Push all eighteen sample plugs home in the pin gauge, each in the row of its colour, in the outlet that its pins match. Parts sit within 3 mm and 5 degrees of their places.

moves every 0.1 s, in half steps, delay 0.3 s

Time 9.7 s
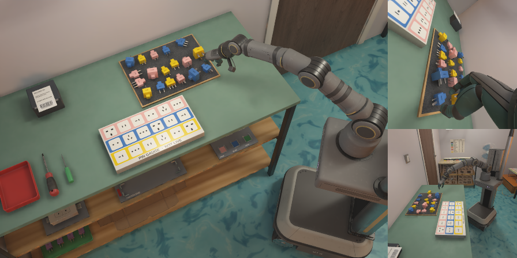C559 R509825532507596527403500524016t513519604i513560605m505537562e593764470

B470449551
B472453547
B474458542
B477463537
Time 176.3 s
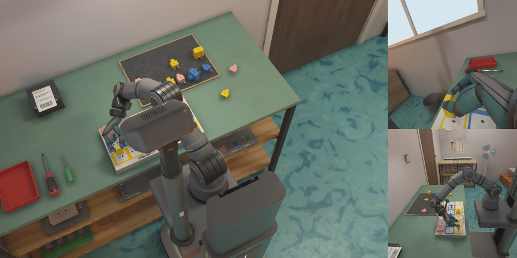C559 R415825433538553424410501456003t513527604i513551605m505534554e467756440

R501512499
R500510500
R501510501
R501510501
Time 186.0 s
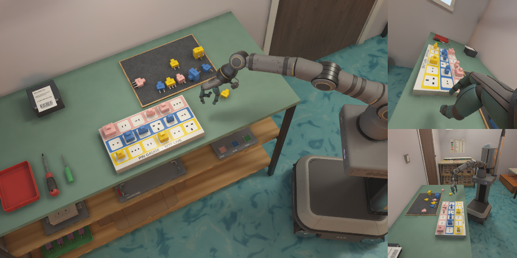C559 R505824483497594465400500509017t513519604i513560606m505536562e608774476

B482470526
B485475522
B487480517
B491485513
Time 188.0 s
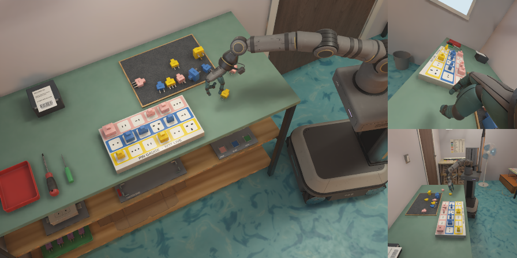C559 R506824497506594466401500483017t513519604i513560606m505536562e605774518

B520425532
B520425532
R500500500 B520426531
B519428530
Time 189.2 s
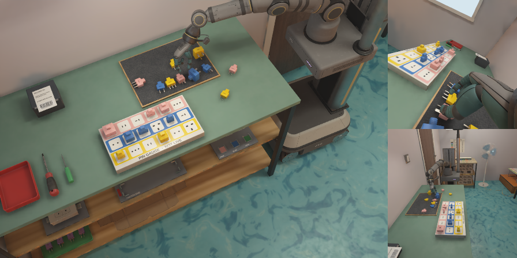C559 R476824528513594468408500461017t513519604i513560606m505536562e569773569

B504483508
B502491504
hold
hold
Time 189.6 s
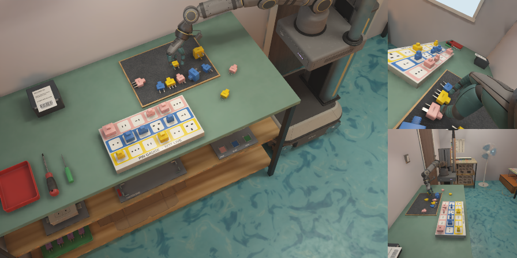C559 R469824533515594468410500457017t513519604i513560606m505536562e562773577

hold
hold
hold
B506499500
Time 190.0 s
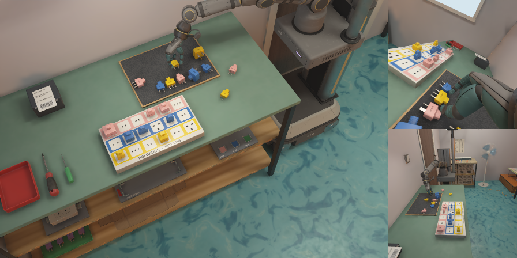C559 R469824533515594469410500456017t513519604i513560606m505536562e560773579

B517498500
B528496500
B529496500
B519498500
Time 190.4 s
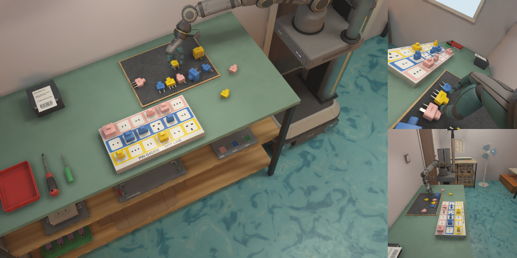C559 R467824533515594469410499456017t513519604i513560606m505536562e558773578

hold
hold
hold
hold
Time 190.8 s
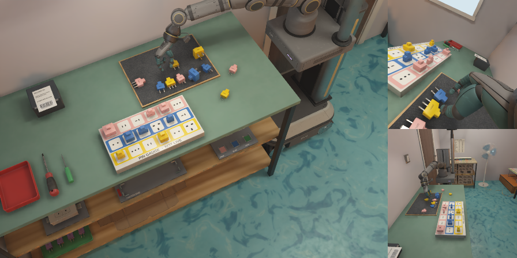C559 R458825530515594469410500456017t513519604i513560606m505536562e550773576

hold
hold
R500512500
R500526500
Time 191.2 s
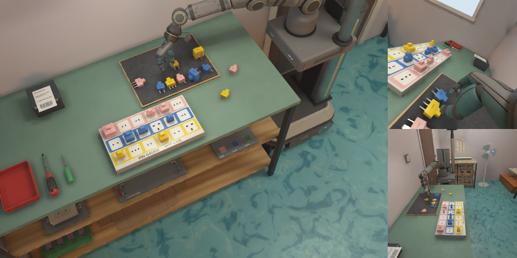C559 R459824530515594469410500456017t513519604i513560606m505536562e550773575

R497546500500498500500
R497558500
R497562500
R497562500
R499558499
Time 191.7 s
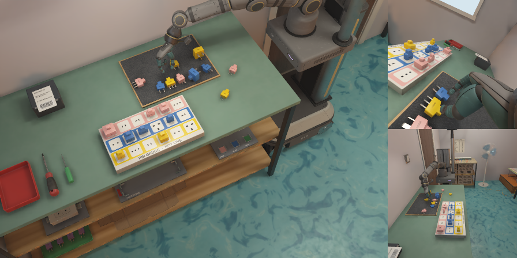C559 R459829530515594469410500456017t513519604i513560606m505536562e550775575

R500554500
R500542500
R500530500
hold
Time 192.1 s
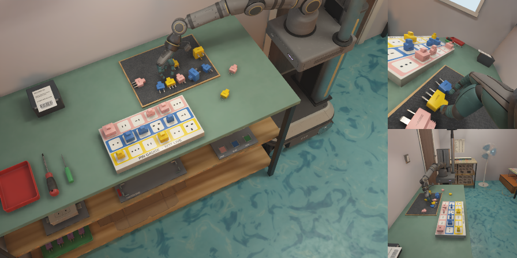C559 R458839530515594469410500456017t513519604i513560606m505536562e548780576

hold
hold
hold
hold
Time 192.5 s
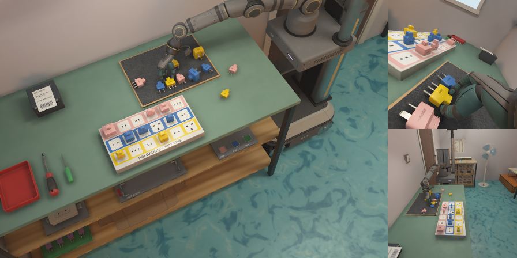C559 R458844529515594469410500456017t513519604i513560606m505536562e548783576

hold
R501498501
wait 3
R500502503t500502501i500496500
Rt500504501i500494500
Rt500504500i500494500
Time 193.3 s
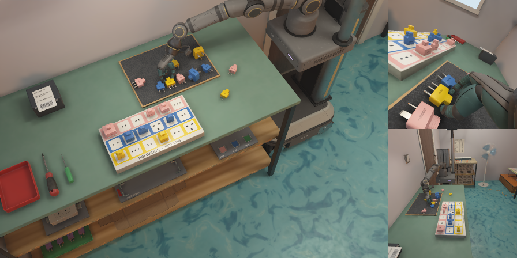C559 R458844530515594469410500456017t513519604i513560606m505536562e548783576

Rt500506500i500494500
R500500500t500505500i501494500
Rt500504500i501494500
Rt500505498i501493498
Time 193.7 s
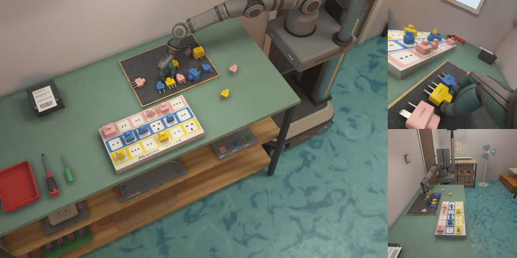C559 R458844530515594469410500456010t513523605i513554606m505536562e548783576

R500498500t502518493i503482492m500500498
R500488500t503529487i505472485m500500497
R500472500t504532485i506470483
R501448499500498500500t504532485m500500497
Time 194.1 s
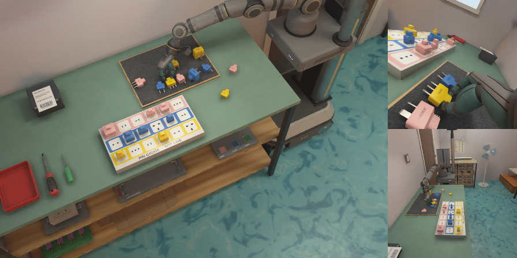C559 R458844530515594469410500456006t513525604i514550605m505536562e548783576

R506430495501496501500
R518426475503492506500m500500497
R535430452505484514500
R562448417507474523500
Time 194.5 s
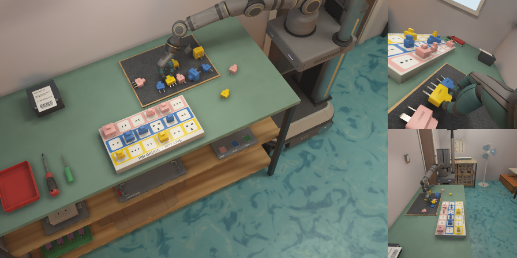C559 R458838529515594469411500455005t513526604i513550605m505536558e548780576

R585464391510464532500m500500498
R604478371512458537500
R617484364512454540500
R623486364514454542500m500501498
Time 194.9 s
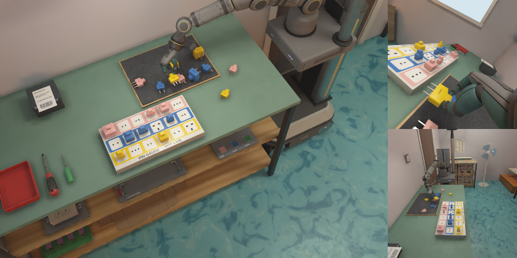C559 R464829521510596473415494447005t513526604i513550605m505536556e552771573

R628486368512456543500
R632486372512456543500
R639486377511458542500
R642484382511460542500
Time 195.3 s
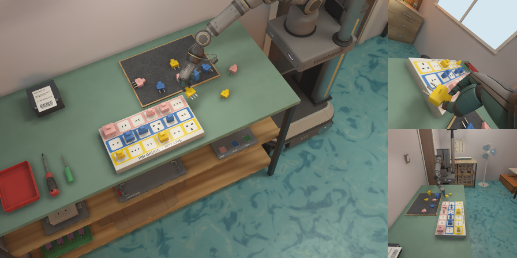C559 R484827497491598481437480425005t513526604i513550605m505537553e563756567

R646484387511462542500
R650484391511462544500
R652486397511462544500e553482466
R655486403509464546500
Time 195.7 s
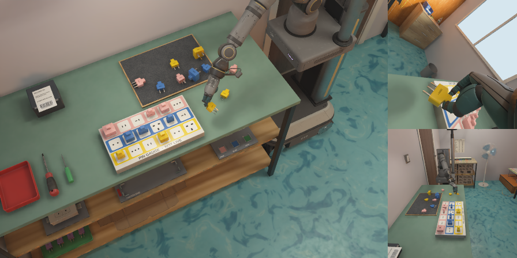C559 R503825480475595483458473413005t513526604i513550605m505538553e569751565

R657488409509464546500
R661488413509466546500
R663490417509468546500
R667490425509470546500
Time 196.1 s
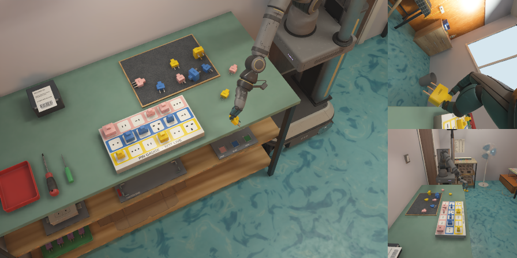C559 R527822463455587481484471406005t513526604i513550605m505538553e577748560

R668490429508470547500e580508457
R670488438509470549500e578512461
R671488442507472550500e575516464
R674486448507474550500
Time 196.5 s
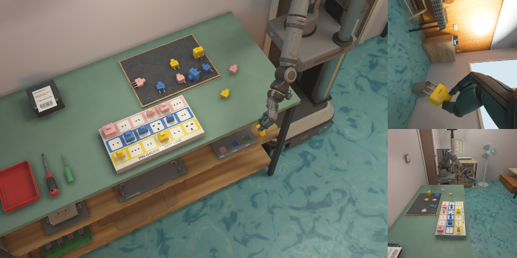C559 R556820448436573475511476404005t513526604i513550605m505538553e593747550

R674484453507474550500
R670482462507476550500
R659482470508478547500
R629486478505482538500
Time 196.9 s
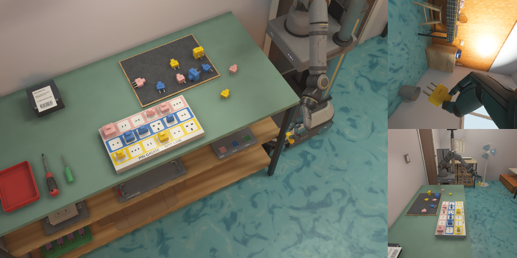C559 R583818438423555467531487406005t513526604i513550605m505538553e606750544

R591490485504488529500
R550494493
R523496498500496508500t505532485
hold
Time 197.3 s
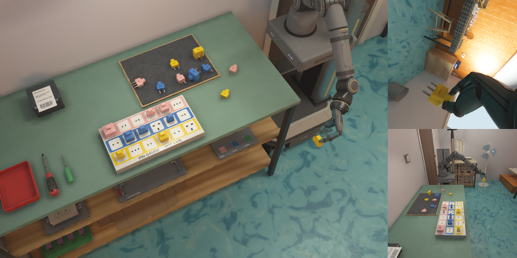C559 R604815434417539460542498409005t513526604i513550605m505538553e614754542

hold
hold
hold
hold
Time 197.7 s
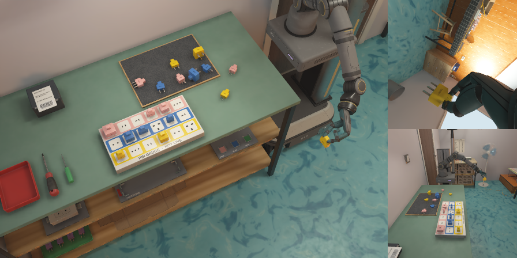C559 R609814433416534459544500410005t513526604i513550605m505538553e617755541

hold
R496498501
hold
hold
R496498501t505532484m499496501
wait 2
Ri506471484
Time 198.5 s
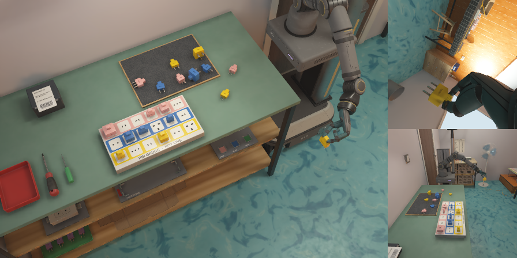C559 R608814433416534458544500410005t513526604i513550605m505537553e617755541

hold
hold
hold
hold
hold
